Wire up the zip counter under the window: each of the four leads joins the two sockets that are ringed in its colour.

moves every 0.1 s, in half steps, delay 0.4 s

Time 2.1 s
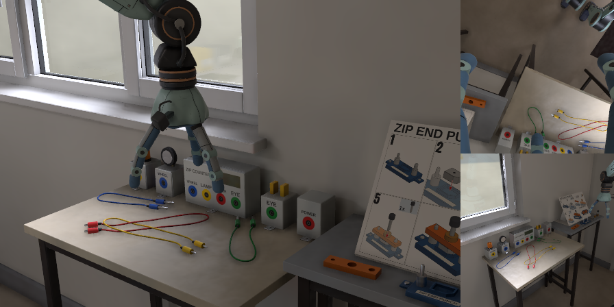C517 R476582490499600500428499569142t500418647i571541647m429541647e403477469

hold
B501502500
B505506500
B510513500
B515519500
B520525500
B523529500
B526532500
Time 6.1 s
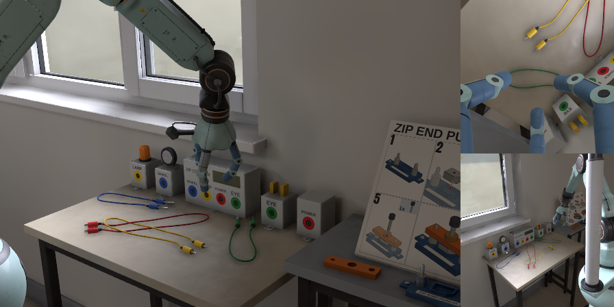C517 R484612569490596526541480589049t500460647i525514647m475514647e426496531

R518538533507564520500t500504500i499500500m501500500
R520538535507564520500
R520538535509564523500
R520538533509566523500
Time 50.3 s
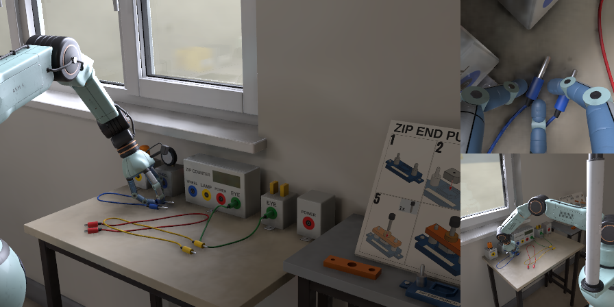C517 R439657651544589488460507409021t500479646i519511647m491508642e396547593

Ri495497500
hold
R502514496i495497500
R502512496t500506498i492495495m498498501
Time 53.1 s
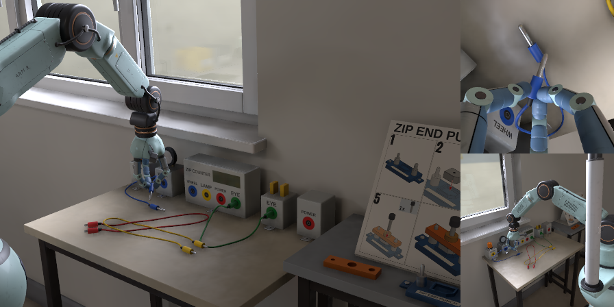C517 R435645649496599510404494528005t500484645i504505644m495506642e409528581

R498502500504594538500
R498502500504594538500
R498504500502594540500
R496504500500594540500
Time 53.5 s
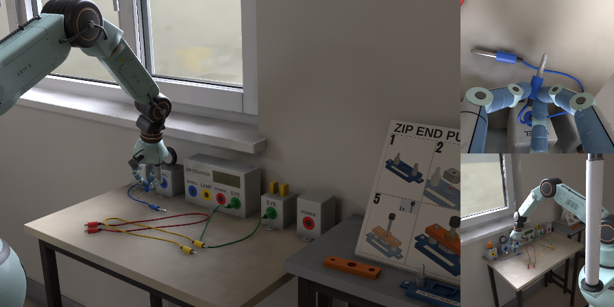C517 R434644649483595526450470581005t500484645i504505644m495506642e414526577

R496504500498594542500
R496504500498596542500
R498504502498596542500
R498504502498594542500
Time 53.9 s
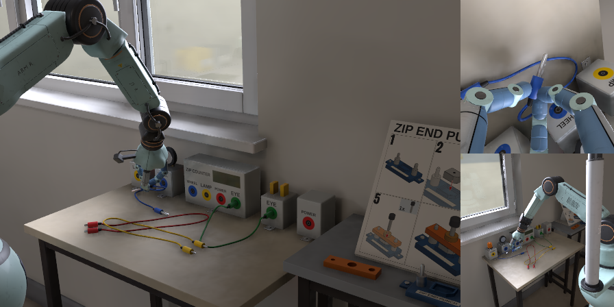C517 R434645650480589540524464590005t500484645i504505644m495506642e416524575

R496506502497592544500
R496508504497592544500
R498508506497594544500
R498508506498592542500
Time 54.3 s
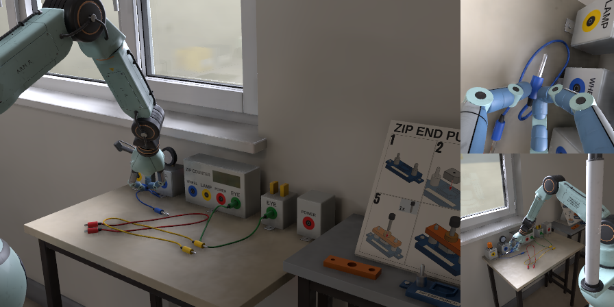C517 R433645650486585551585484550005t500484645i504505644m495506642e415522574

R500508506500584538500
R500510506500572532500
R504510506501552524500
R506510508501532514500
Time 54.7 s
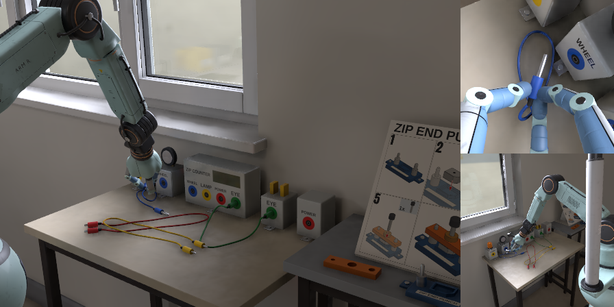C517 R433647651496583555597517482005t500484645i504505644m495506642e413522575

R504506506502516506500t500528482i469479467m526482475
Rt500523487i474482476m520485483
Rt500522488i476483478m519486485
hold
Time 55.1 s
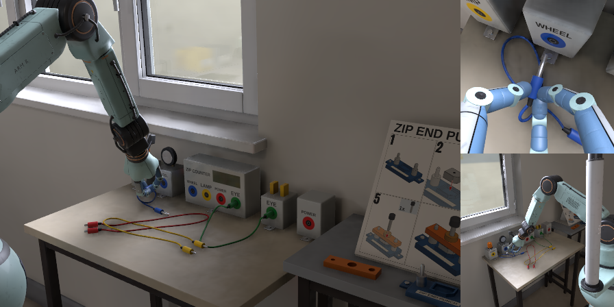C517 R433649653504584555567538437005t500484645i504505644m495506642e411523577

R500500502
R500500508
R499500512m519486484
R501500510
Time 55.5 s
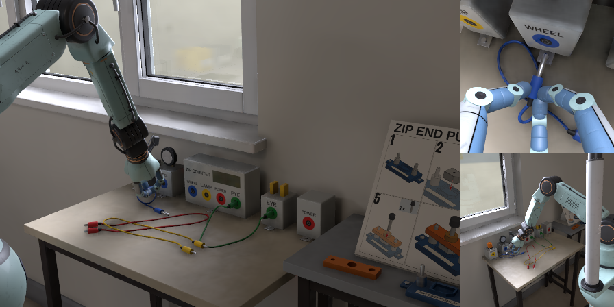C517 R434650653506584555561540432005t500484645i505505645m495506642e411524578

R504500508
R506500508
R508500508
R511500513
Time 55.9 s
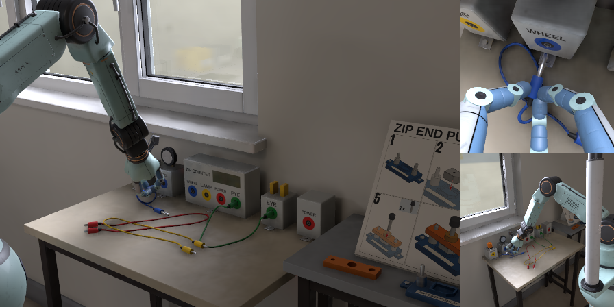C517 R434650655506583555562540432005t500483645i505505645m495506642e411524578

R513500513
R510498509
hold
R500500502
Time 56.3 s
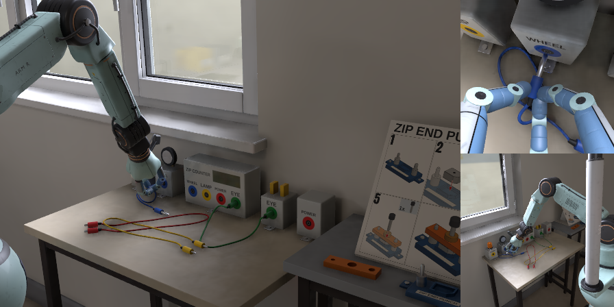C517 R435650657506584555562540432005t500483645i505505645m495506642e411525579

hold
hold
R506500506
R511500515
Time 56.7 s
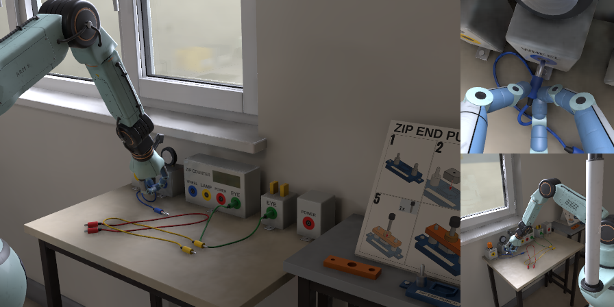C517 R436650658506584555562540432005t500483645i505505645m495506642e411526579

R515500519t500524486i474482475m521485482
R517500521502500500500t500527484i471481471m524483478
R515500521t500529481i469479466m527481474
R517500521t500531479i468478464m529480472
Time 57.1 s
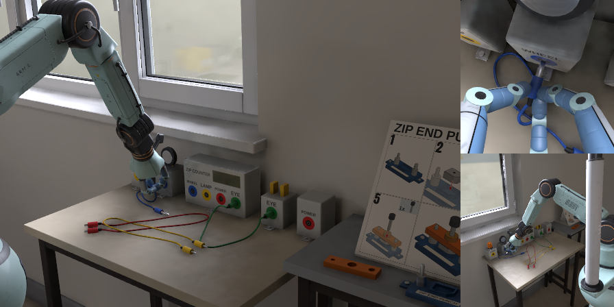C517 R437650659505584554562540432005t500483645i505505645m494506642e411527579

R521502525
R522504527
R515504519
hold
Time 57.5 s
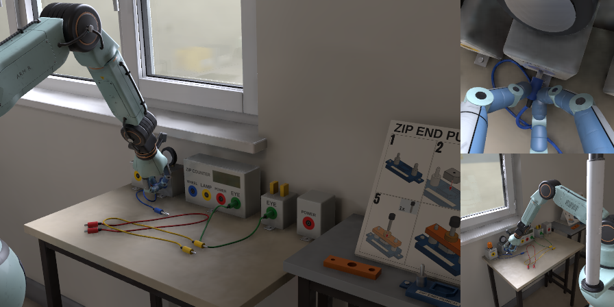C517 R438650661504584555562541433005t500484645i503506644m494507642e412529579

hold
R508502508
R504500504
R506500508
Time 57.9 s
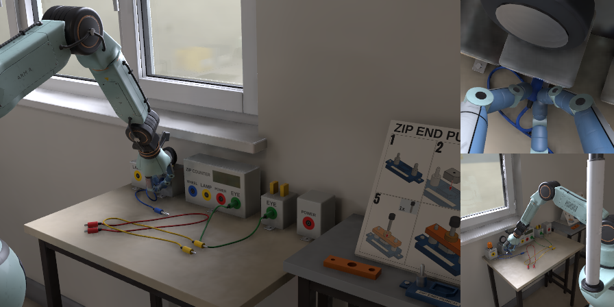C517 R440650663504584555562541433005t500485644i503506644m494508642e413530580

R509500513
R509502515
hold
R509504515
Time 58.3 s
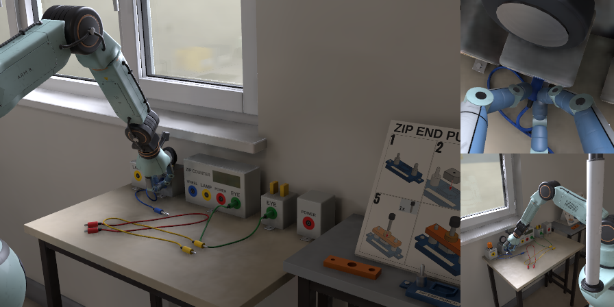C517 R440649663505584555562541433005t500485644i503506644m494507642e413530580

R511506513
hold
R513504511
R513502513
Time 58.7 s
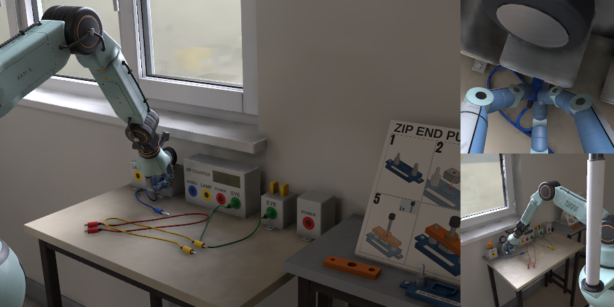C517 R440650663504584555562540433005t500485644i503506644m494508642e413530580

hold
R513502515
R513504517
hold
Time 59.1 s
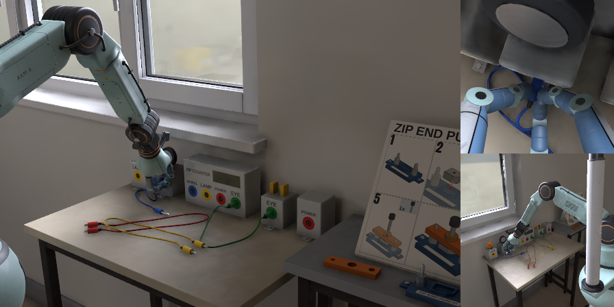C517 R440650663504584555562541433005t500485644i503506644m494508642e413530580

R513504517
hold
hold
R509504513t500516492i482487485m517488488
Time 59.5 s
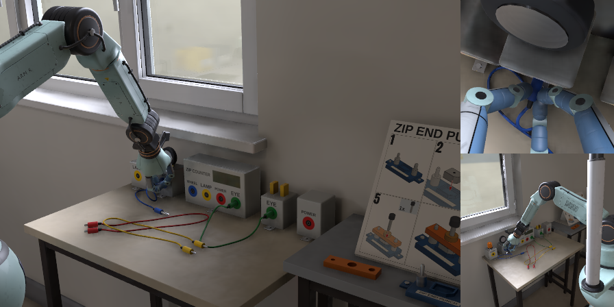C517 R440650663504584555562540433005t500485644i503506644m494508642e413531580

R506502506t500499500i499500500m501500500
R504502504t500498500i502501500m499501500
R502502502t500496500i503502500m497501500
R498502500m498501500
R496502498i502501500m499500500
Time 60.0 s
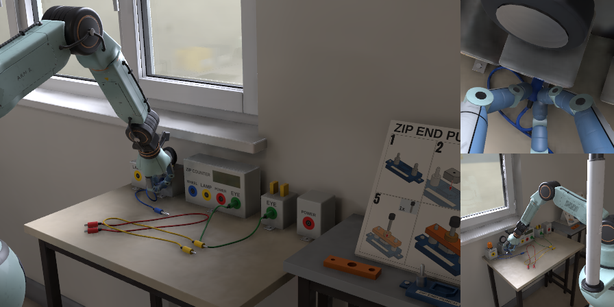C517 R440649663504584555562541433006t500485644i503507644m493508642e413530580

R496500498i502501500
R496498496t500503500
R494492492t500502500i503501500m499500500
R491486487498502500500t500500501i509503501m496500502
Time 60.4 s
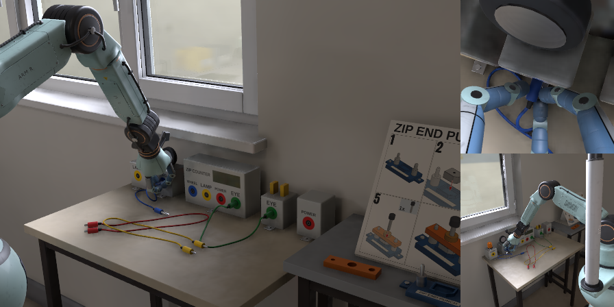C517 R440649663505583555562541433013t500481645i505508645m490510643e413530580

R485478479496510500500t500497502i510502502m494501503
R482474469492522500500i509502502m493501503
R484476463488538497500t500497501
R488482457486554493500i503500500m496500501
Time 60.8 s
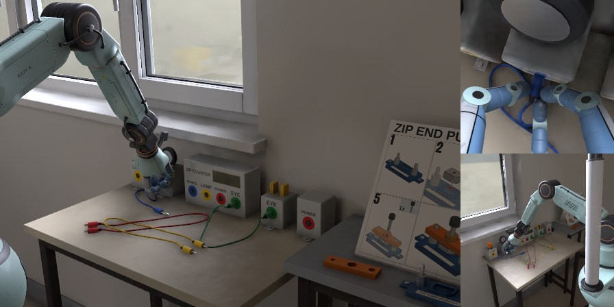C517 R439648662505583555562540432013t500482645i508509645m490510643e412528579

R495488456482568491500i502500500
R499494456481578489500m498500501
R502500458480584491500
R508504462480586491500
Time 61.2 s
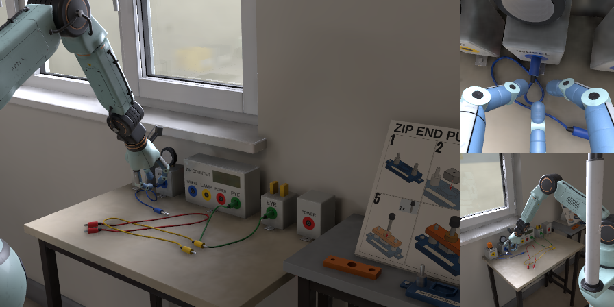C517 R436643655518586547546535418025t500479646i517511646m483511646e407520578

R512510467482588495500
R512514471484586499500
R511518477486580503500
R509520482488570505500
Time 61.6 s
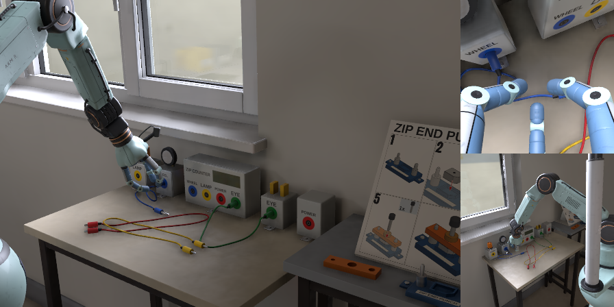C517 R438642645543589518494522403027t500478646i519511646m481511647e398518581

R509522488492550506500
R506522492494532504500
R502514496
R500506498500504500500
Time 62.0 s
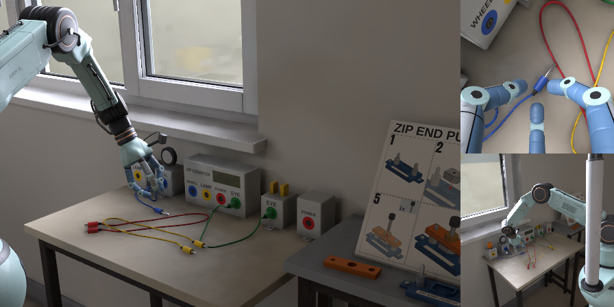C517 R440646638541589480439511422027t500478646i519511646m481511647e397530587

hold
hold
R500512498500498500500
R500524496
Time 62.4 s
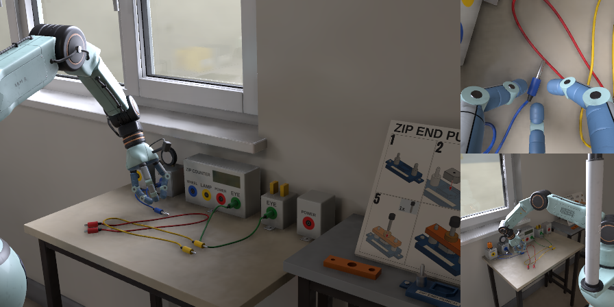C517 R441649637534589469424507436027t500478646i519511646m481511647e400540590

R500528496500498500500
R500524498
R500522500
R500522500
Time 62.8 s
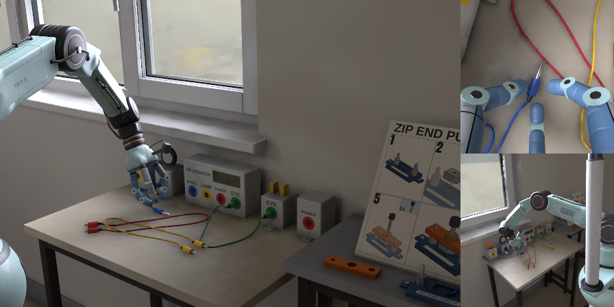C517 R441651636534589470424507436027t500478646i519511646m481511647e400541590

R500522500
R500522498t500505500i496497500m500499502
R502520498
Rm496501504
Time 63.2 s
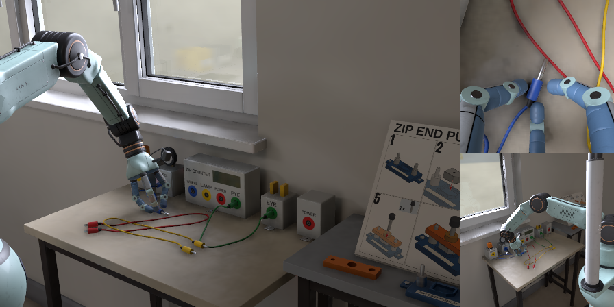C517 R441656636534589470424507435026t500478646i519511646m484510645e401544591

Rt500505500i496498500m496500504
Rt500505500i496498500m496499504
R500516494t500505500i496498500m497499504
Rt500500499i496498500m493501503
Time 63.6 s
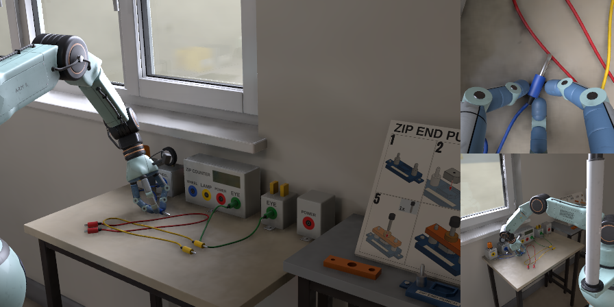C517 R441658636534589471424508435016t500481647i516509646m492507643e401546591

Rt500500499i496497500
R500516494t500502499i499500500m495500502
R500514494t500516494i485491490m510492494
R500510494t500528485i471483475m524484481
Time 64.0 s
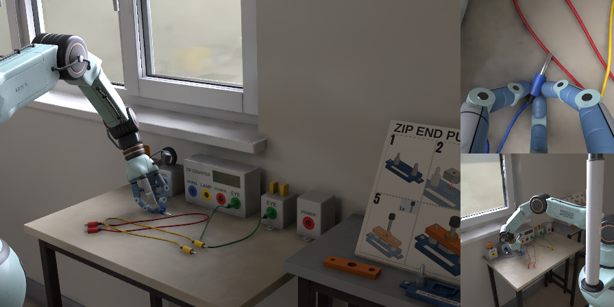C517 R441657637535589471424509435011t500482648i512507647m494507644e401546591

R500500494t500536476i464478463m532479467
R500486494
R500472498i467478465
R500468500t500528482i472481473m526482476
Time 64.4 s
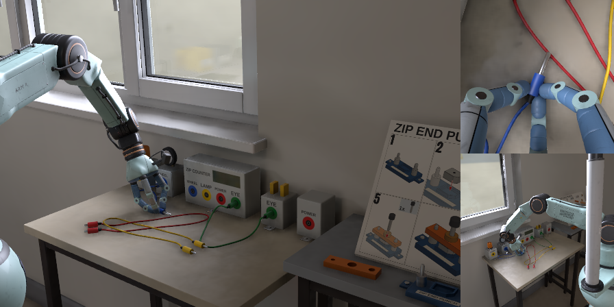C517 R441658636535589471424508435007t500483647i508506645m495505643e401546591

R500480500t500524486i476483479m521484482
hold
hold
hold
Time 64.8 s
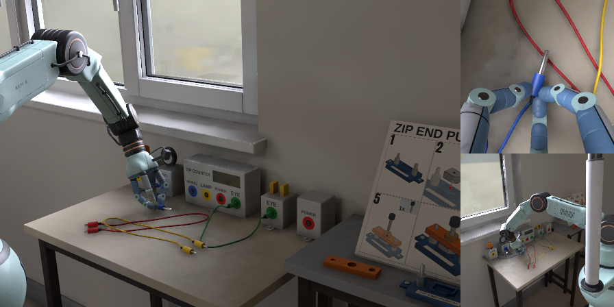C517 R441654636534589470424507435004t500485646i506507645m496506643e401543590

hold
R500512500
R500524500
R500526500
R500520500t500524486
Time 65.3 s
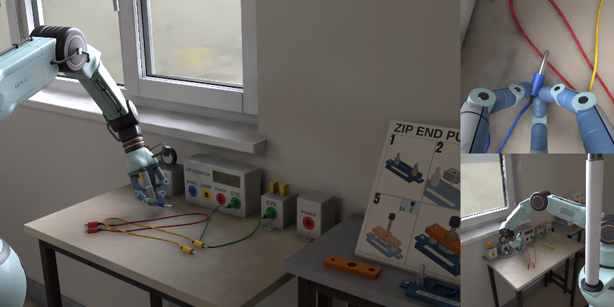C517 R441652636534589470424507435005t500485646i506507645m496506643e400541590

Rt500517490i484487486m514489488
Rt500504497i500497497m498498499
Rt500494500i511503501m487504503
R500502500t500493501i512504502m484505504
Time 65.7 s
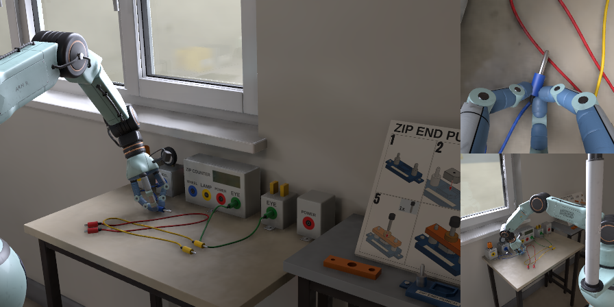C517 R441656636534589470424507435005t500485646i506507645m496506643e401544591

Rt500493501i512504503m485505504
R500500500t500496501i506503502m488505504
R498498500t500499500m487505504
R498496500t500501500m487505504
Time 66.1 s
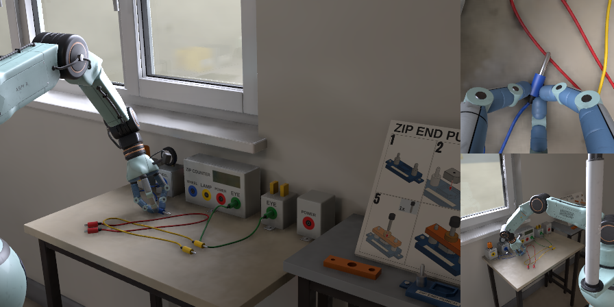C517 R441657636534589470424507435012t500482645i510507644m491507644e401545591

R498488500m488505504
R500478502500498500500m489505504
R506470504500490502500
R512470505500484502500m502499500
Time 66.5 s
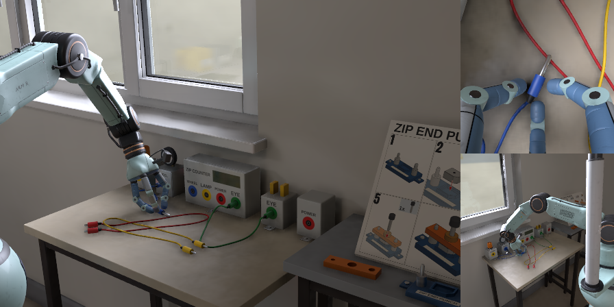C517 R441656636534589470424507435026t500477647i519511647m484509645e401545591

R510480503m506497498
R504494500498496500500m507497498
hold
Rm503499499
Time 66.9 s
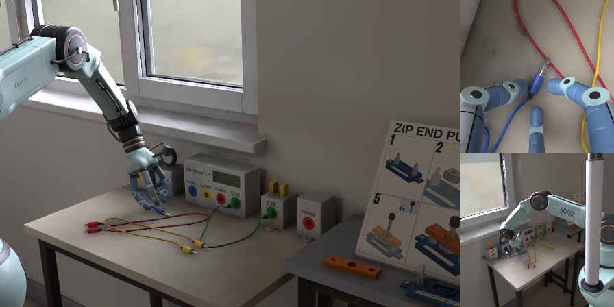C517 R442651636535589472428507431033t500478647i519511647m473514649e401541590

R498500500500502500500
R498504498502508500500
R498510496502516498500
R496514494500520498500
